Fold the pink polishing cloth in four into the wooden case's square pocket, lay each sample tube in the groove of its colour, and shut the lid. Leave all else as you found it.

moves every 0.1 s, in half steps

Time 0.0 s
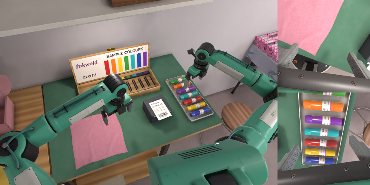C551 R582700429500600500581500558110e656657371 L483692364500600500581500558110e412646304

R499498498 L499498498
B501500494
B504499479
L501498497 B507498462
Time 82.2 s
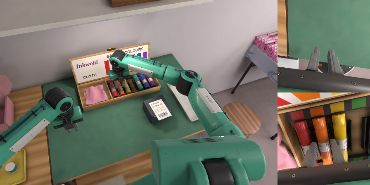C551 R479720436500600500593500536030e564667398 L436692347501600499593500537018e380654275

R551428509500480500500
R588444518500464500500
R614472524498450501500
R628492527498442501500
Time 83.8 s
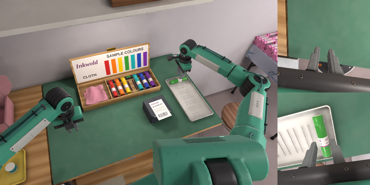C551 R571716456499600500467500594030e636660389 L437692347500600499593500537018e380654275

R518514501
hold
hold
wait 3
R497496497
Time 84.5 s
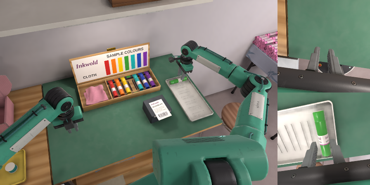C551 R572718456499600500464500593030e637661388 L436692347500600499593500537018e380654275

hold
hold
hold
R493516494501498497503
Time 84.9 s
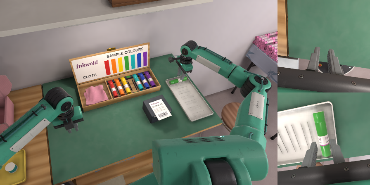C551 R572717456500600500464500593030e637661388 L436692347500600499593500537018e380654275

R486536493
R486544493
R494536496
R499520498
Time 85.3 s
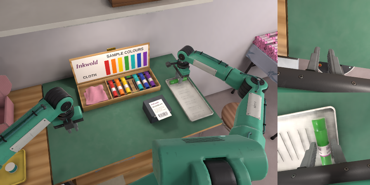C551 R570726456501600500464500593033e635664389 L436692347500600499593500537018e380654275

R501506497
hold
hold
R499498498500500500467
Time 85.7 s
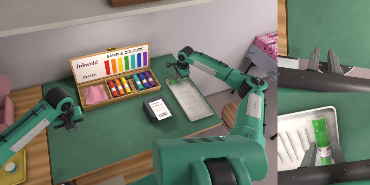C551 R570726455501600500464500593033e635664388 L436692347500600499593500537018e380654275

hold
hold
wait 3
R499494498
R499474498
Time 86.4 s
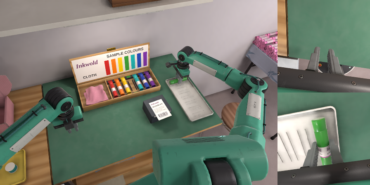C551 R570726456501600500464500593025e635664389 L436692347500600499593500537018e380654275

R497450497500504500500
R484428494500524500500e490472508
R463424489500544500500
R437444483500556500500
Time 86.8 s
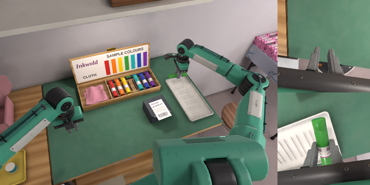C551 R565712454500600500484500599025e634660390 L437692347500600499593500537018e380654275

R415472477500556500500
R405492475499556498500
R402496473499558498500
R402498473500558500500
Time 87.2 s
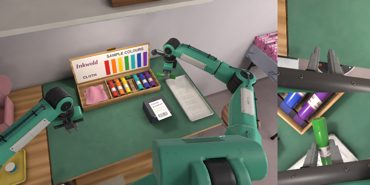C551 R545711450501600500525500597025e623660395 L436692347500600499593500537018e380654275

R402498473501556502500e429502523
R402498472501558502500e427498522
R402498473500558500500
R402498473500558500500
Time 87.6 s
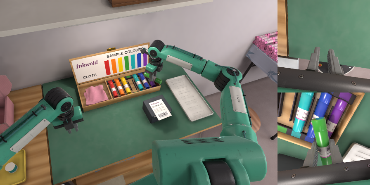C551 R525711444501600499562500579025e609661399 L436692347500600499593500537018e380654275

R402496473500558500500
R404502473500558500500
R409508475500554500500
R422512480501546502500
